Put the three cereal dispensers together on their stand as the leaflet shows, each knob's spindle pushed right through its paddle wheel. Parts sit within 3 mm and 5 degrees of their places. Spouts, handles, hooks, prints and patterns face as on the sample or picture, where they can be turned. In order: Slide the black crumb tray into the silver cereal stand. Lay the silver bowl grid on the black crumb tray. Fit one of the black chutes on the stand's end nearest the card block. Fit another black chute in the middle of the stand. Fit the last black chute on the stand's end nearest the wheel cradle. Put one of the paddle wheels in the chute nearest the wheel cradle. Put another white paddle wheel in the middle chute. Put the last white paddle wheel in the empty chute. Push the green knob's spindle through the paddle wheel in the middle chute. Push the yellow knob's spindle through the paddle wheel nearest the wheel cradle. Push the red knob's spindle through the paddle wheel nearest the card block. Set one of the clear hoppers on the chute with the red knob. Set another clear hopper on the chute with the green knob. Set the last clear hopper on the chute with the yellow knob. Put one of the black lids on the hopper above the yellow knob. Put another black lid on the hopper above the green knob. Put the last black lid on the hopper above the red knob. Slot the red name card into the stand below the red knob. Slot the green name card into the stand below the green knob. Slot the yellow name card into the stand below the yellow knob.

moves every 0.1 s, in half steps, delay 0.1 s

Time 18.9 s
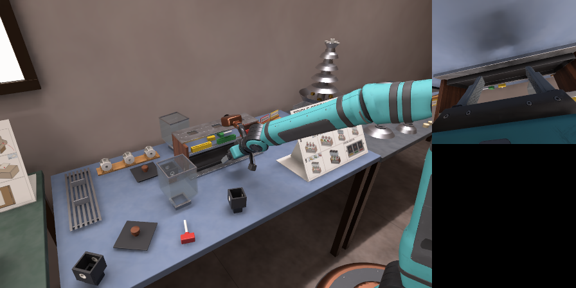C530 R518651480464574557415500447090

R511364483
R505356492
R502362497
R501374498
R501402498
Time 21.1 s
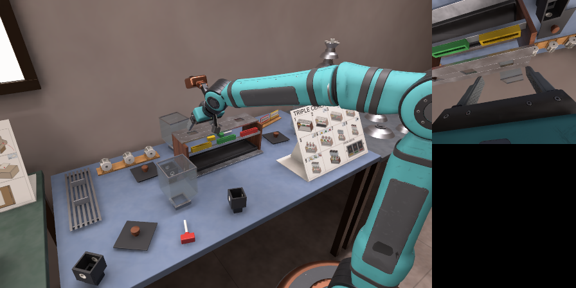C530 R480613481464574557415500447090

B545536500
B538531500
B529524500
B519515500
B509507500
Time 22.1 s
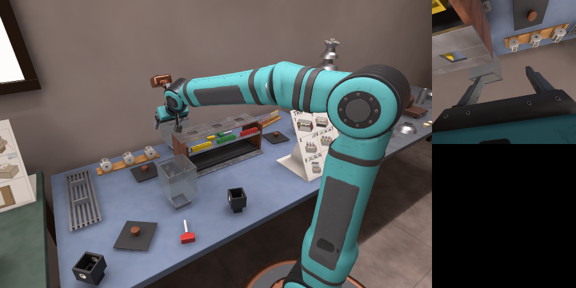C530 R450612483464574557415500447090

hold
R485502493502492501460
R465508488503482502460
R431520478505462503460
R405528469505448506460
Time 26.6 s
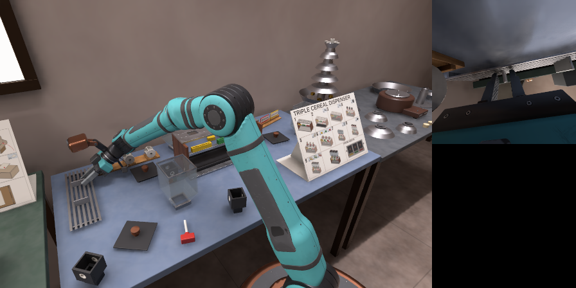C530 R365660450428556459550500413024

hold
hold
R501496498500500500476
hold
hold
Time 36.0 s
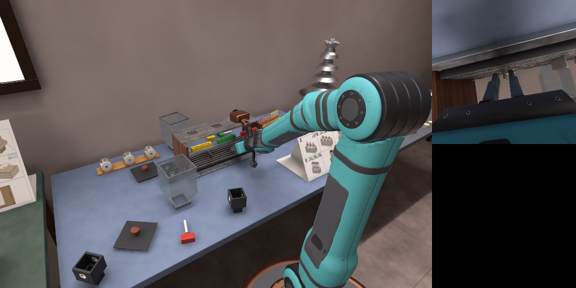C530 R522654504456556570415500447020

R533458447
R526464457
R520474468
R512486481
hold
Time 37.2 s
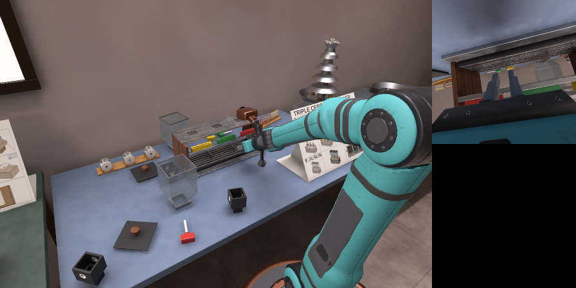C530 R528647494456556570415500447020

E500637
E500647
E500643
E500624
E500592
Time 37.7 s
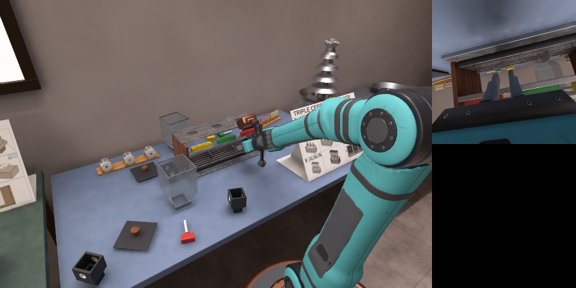C530 R528647494456556570415500447020

E500555
hold
hold
hold
hold
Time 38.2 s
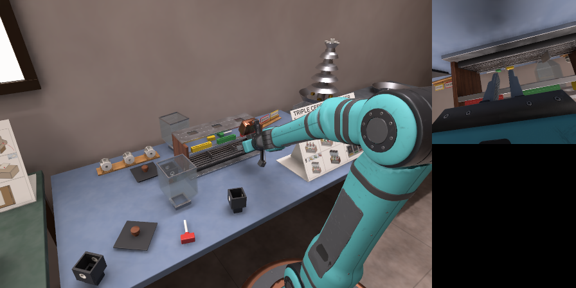C530 R528647494456556570415500447020

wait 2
R496496491498492499540
R494494480497482498540
R488492462493466493540
R486492445488450489528
R483492428485436484500
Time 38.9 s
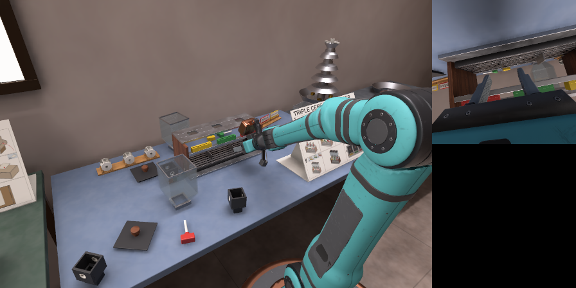C530 R527646492451558566420500441064

R484492418481426479500
R486492411482420476500
R486492407485418474500
R489490408489418474500
R489490408492418473500
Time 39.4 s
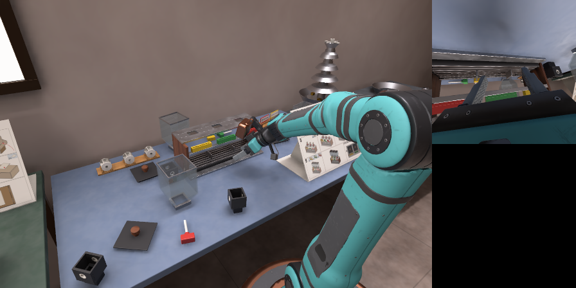C530 R524645476437572529459501409074

R490488411495418472500
R493488412498416470500
R493488412502416472500
R496488414505416472500
R496488416508418473500
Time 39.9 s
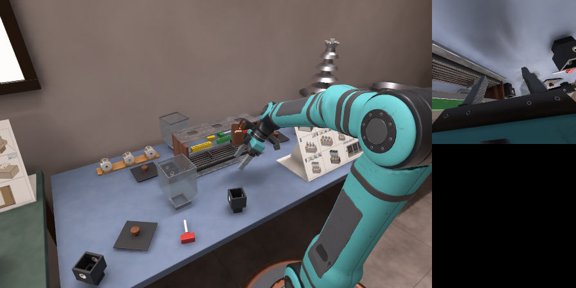C530 R522644458448585492516501401074

R496488420512418474500
R497486420515418476500
R496486422517418478500
R496486425520418480500
R495486427522418482500
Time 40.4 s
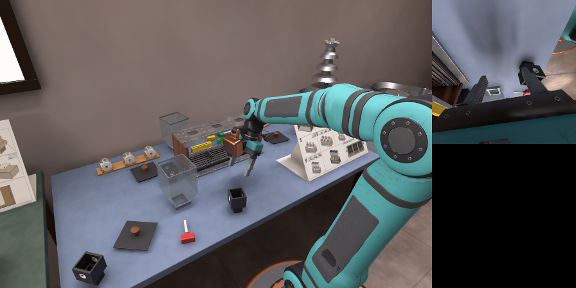C530 R521642441475594477568501427074

R495486429522418486500
R495486429524418489500
R493488432525420492500
R492490435526422495500
R491500443524432499500
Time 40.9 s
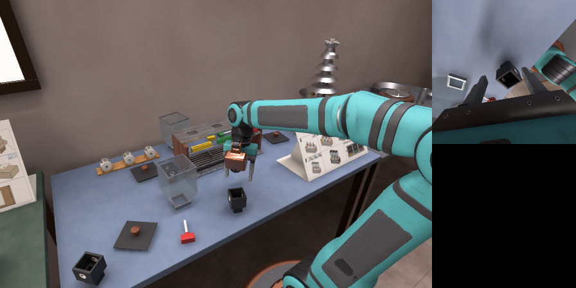C530 R520639428495599484596500473074

R491508453520442500500
R494516466514460502500
R498518478508476503500
R499512490
hold
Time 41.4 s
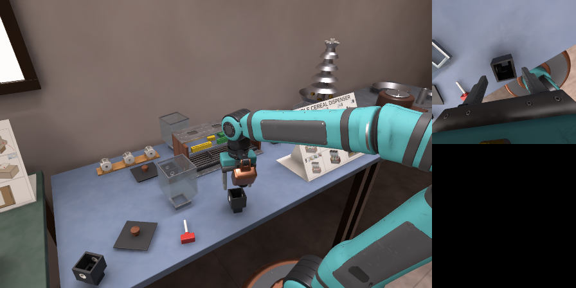C530 R518641417500600499599500517074

hold
R500500500500500500500
hold
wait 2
R502508498
R502520498500498500500
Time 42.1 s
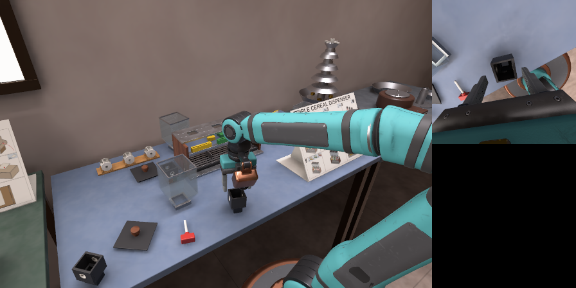C530 R518642417500600500598500519074

R502538498
R502548498
R502546498
R502536498
R500520498
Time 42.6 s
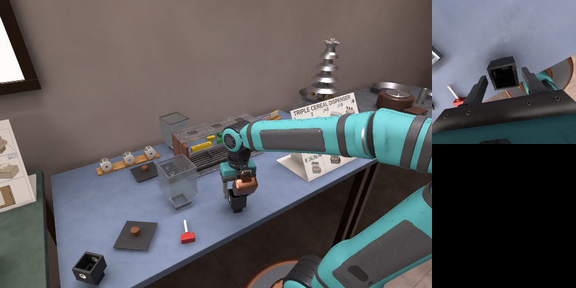C530 R518650417500600500598500520074

hold
hold
hold
R502498500500500500460
R502498500500500500460
R500498500500500500460
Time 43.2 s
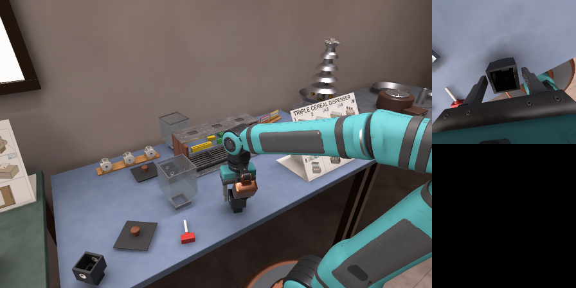C530 R518652416500600500598500520073

R500498498500500500460
R500498498500500500490
R502498498500500500490
R502496500500500500490
R500490500
R500480502
R502464513502504500500
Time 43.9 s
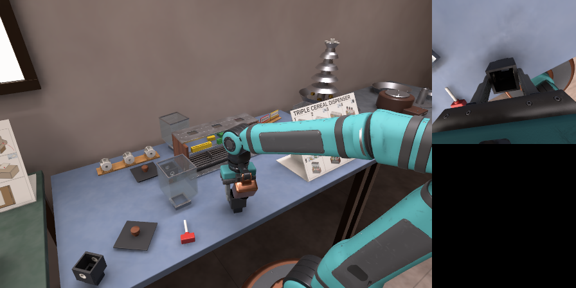C530 R518652417500600499598500520054

R504448529500510500500
R507432556500518500500
R508422581500526500500
R509416602500532500500
R511412614502538498500
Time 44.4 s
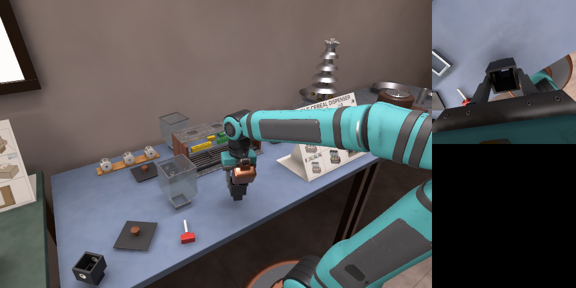C530 R519641424500600499599500511054

R512410623502540498500
R513412624502540498500
R512412626500540500500
R513412625502540500500
R515418627502542500500
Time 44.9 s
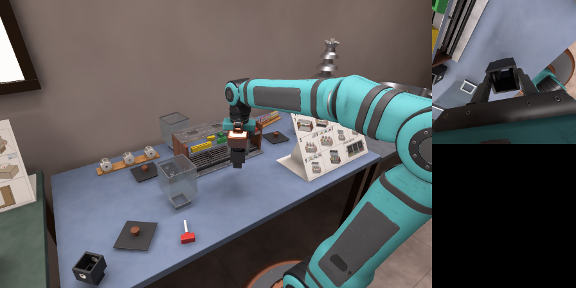C530 R521623449500600499599500484054

R515426630502542500500
R512440634500544500500
R512454638500546500500
R513468645502548499500
R515478647502548499500
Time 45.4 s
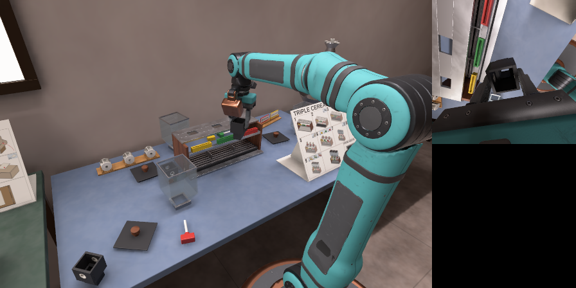C530 R523609477500600499589500454054

R516484649502548499500
R515486649502548499500
R513492642502546499500
R511496630501544499500
R510508604501536501500
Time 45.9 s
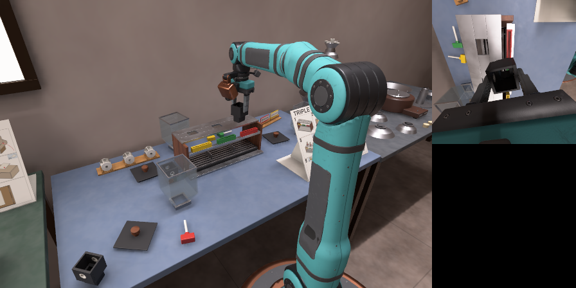C530 R526606508500600499568499426054

R508516576502526501500
R506520543502514501500
R502518518
R500512504501502498500
hold
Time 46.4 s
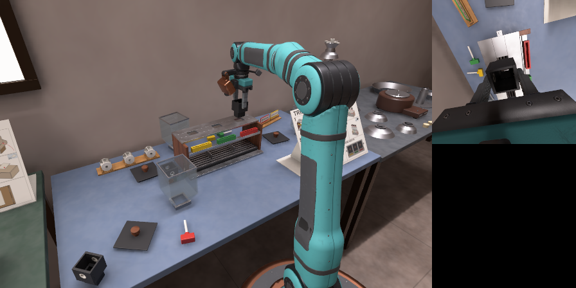C530 R528609524500600499553500415054

hold
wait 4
R500496496
hold
hold
R499502494
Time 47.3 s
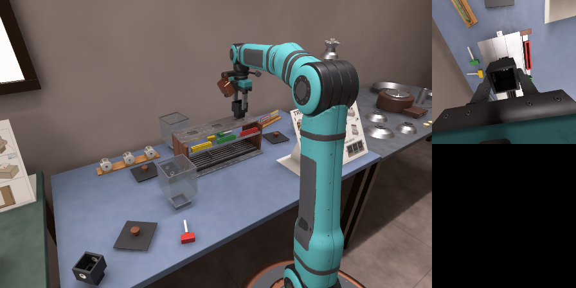C530 R528610524500600500553500415054

R499510494
R499520494502500501500
R499530494
R499538494
R500542496
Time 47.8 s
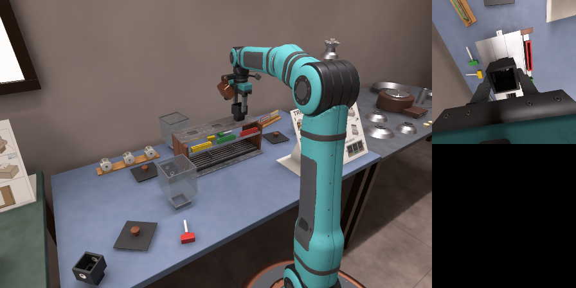C530 R528614524500600500553500415054

R499538497
R499528497
hold
hold
hold
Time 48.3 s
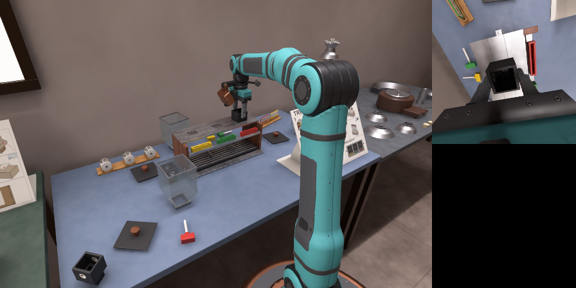C530 R528620524500600500553500415054

R499500497500500500520
hold
hold
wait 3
R499486497
R499472497
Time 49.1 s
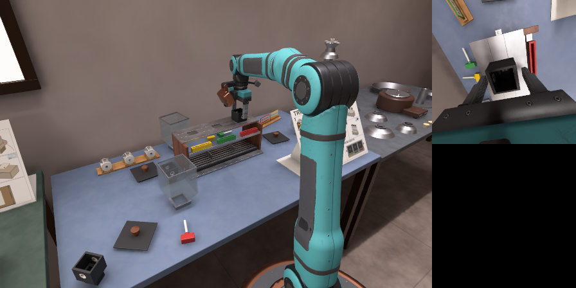C530 R528621524500600500553500415074

R499446497
R499424494
R490406486
R475402475
R450420452
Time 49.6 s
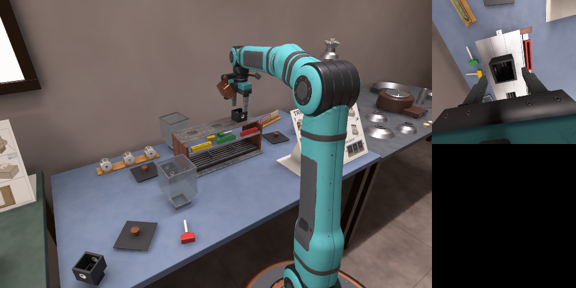C530 R527610523500600500553500415074

R427444431
R404470412
R391488399500498500500
R383498392
R381502388
